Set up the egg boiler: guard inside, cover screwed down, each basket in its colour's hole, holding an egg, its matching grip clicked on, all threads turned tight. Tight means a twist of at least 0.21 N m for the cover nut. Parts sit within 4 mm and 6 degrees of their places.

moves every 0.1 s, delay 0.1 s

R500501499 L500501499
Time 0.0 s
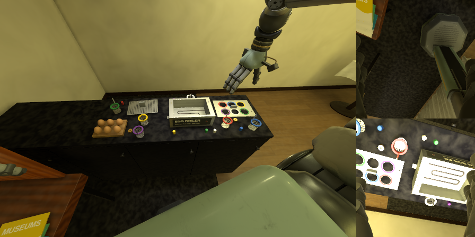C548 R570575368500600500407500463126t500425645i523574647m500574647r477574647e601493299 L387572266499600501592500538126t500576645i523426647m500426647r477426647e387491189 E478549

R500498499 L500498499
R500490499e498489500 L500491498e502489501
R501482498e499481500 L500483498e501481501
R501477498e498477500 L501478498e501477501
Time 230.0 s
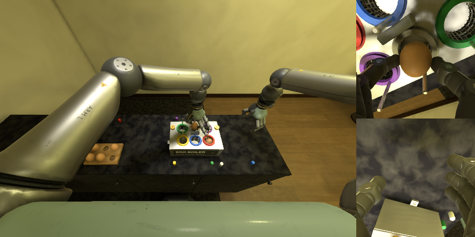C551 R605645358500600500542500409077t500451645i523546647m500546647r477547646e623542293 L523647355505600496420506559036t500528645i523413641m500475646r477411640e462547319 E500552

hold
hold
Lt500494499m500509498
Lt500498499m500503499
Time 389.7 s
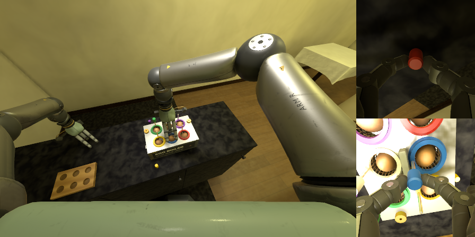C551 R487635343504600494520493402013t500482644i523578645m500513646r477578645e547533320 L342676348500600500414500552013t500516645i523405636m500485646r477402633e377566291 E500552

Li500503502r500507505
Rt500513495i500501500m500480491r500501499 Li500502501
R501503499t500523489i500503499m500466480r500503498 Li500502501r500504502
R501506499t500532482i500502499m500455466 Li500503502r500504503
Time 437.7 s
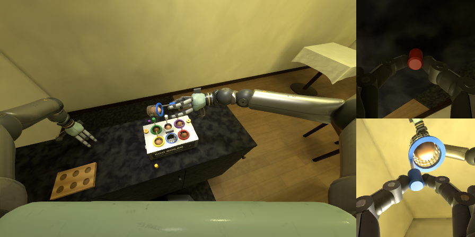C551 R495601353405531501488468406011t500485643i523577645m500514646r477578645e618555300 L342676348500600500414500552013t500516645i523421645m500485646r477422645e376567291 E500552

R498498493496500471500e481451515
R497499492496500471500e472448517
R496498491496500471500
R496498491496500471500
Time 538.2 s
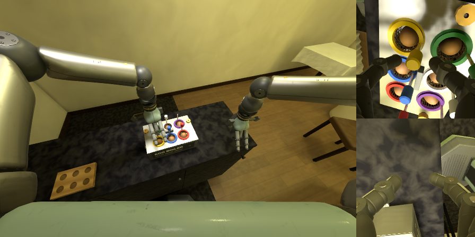C551 R574643339500600500519500402034t500473645i523601630m500525647r477601631e621538294 L469636340506598482460519590034t500527645i523398629m500475646r477398629e410531314 E500552

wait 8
L499499499t500499500m500501500
L498490500t500497499m500504499r500500501
L496481504501499500500t500493498i500503503m500510497r500503503
L490479518502494501500t500499500i500500499m500501500r500500501
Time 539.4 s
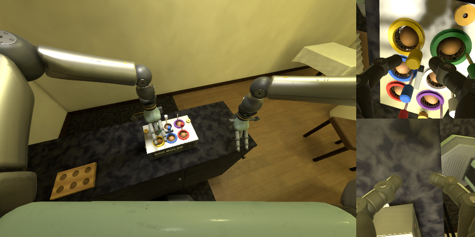C551 R574643339500600500519500402034t500473645i523601630m500525647r477601631e621538294 L468634340506598482460519590033t500526645i523398629m500476646r477398629e409529313 E500552

L482483533503487501500t500501501i500499499
L477489543504480502500t500503501r500499499e501496499
L474494547505474503500i500499499r500499499e504499501
L475497547505472504500
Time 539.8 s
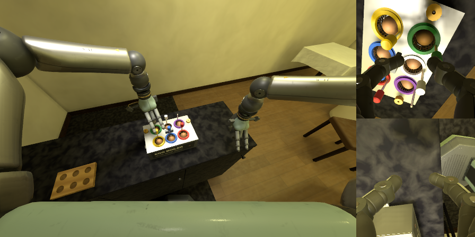C551 R574643339500600500519500402034t500473645i523601630m500525647r477601631e622538295 L460626356507599489439513578030t500525645i523397629m500477646r477399631e409526312 E500552

L476499546505471505500
L476505546505471505500
L477514543504473505500r500498498
L482530533503481504500
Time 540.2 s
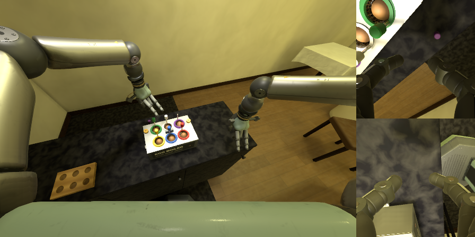C551 R574643339500600500519500402034t500473645i523601630m500525647r477601631e622538294 L449627377503600498411504545031t500525645i523398629m500477646r477399631e415532316 E500552

L488544522502490503500
L494553511
L498554503
L499551498501500500500
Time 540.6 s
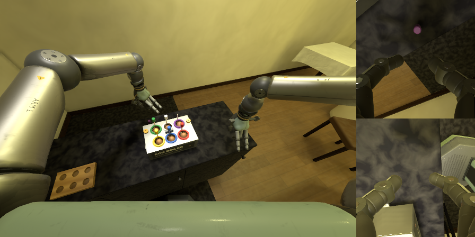C551 R574643339500600500519500402034t500473645i523601630m500525647r477601631e622537294 L444646386500600499405500532031t500525645i523398629m500477646r477399631e423547320 E500552

L500545497
L500534498
L500523498
L500511498
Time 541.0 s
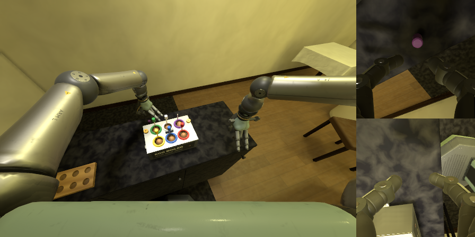C551 R574643339500600500519500402034t500473645i523601630m500525647r477601631e622537294 L445663386500600500405500532031t500525645i523398629m500477646r477399631e426558321 E500552

hold
hold
L499501498
L498503498
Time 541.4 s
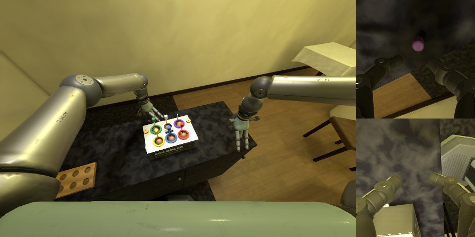C551 R574643339500600500519500402034t500473645i523601630m500525647r477601631e622538294 L445665386500600500405500532031t500525645i523398629m500477646r477399631e426558321 E500552

L496512497
L495522496t500499500m500501500r500498498
L497525497t500495500m500504500
L499522499e512523497
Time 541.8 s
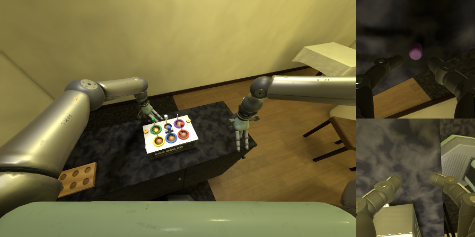C551 R574643339500600500519500402034t500473645i523601630m500525647r477601631e622538294 L443673385500600500405500532029t500524645i523398629m500478646r477400631e428564320 E500552

L499514498t500495500m500504500e509517497
L499505498t500495500m500504500
Lt500495500m500504500
Lt500495500m500504500
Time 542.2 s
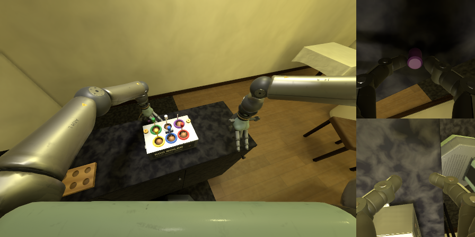C551 R574643339500600500519500402034t500473645i523601630m500525647r477601631e622538294 L443676385500600500405500532018t500518645i523398629m500483646r477400632e430568320 E500552

Lt500495500m500504500
Lt500498499m500503499
Lt500494497i500503503m500511496r500500499
Lt500490495i500506505m500518492r500503503
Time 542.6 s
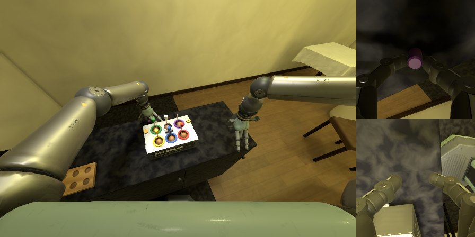C551 R574643339500600500519500402034t500473645i523601630m500525647r477601631e622538294 L443676385500600500405500532015t500517645i523398629m500484646r477401632e430568320 E500552

Lt500489495i500506505m500518492r500506505
Lt500488495i500506505m500518492r500506504
Li500506505r500506504
Lt500489496i500507505r500505503
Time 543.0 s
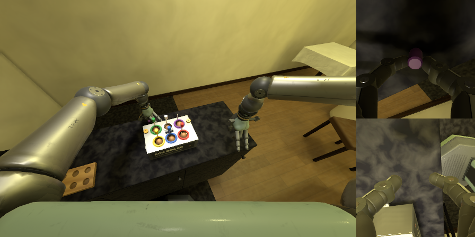C551 R574643339500600500519500402034t500473645i523601630m500525647r477601631e622538294 L443676385500600500405500532013t500516644i523405635m500485646r477408638e430568320 E500552

Li500507504r500507504
L499500497i500507504r500507504
Li500507504r500507504
Li500507504r500506503
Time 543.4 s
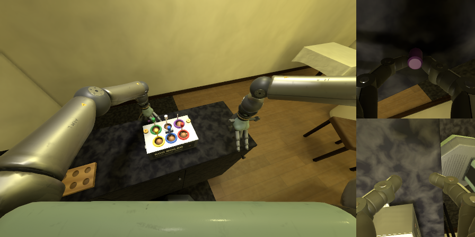C551 R574643339500600500519500402034t500473645i523601630m500525647r477601631e622538294 L443676385500600500405500532013t500516644i523413640m500485646r477415642e429568320 E500552

Li500507504r500505502
hold
L499495498i500504502r500503501
L499487498
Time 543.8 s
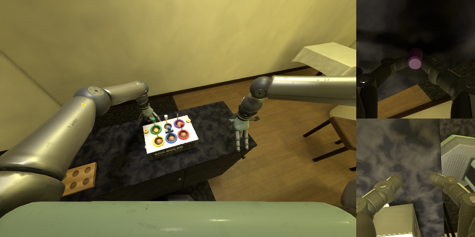C551 R574643339500600500519500402034t500473645i523601630m500525647r477601631e622538294 L443675385500600500405500532013t500516644i523420645m500485646r477421644e429567320 E500552

L498475498
L498465498500501500500
L499457498500502499500
L499452498500502500500
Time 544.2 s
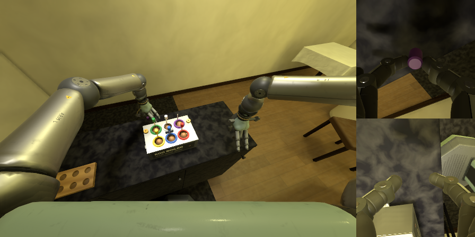C551 R574643339500600500519500402034t500473645i523601630m500525647r477601631e622538294 L443661385500600500406500534013t500516644i523422645m500485646r477422645e422557320 E500552

L501449498500502500500
L505449496500502500500
L512450495500503500500
L518454493
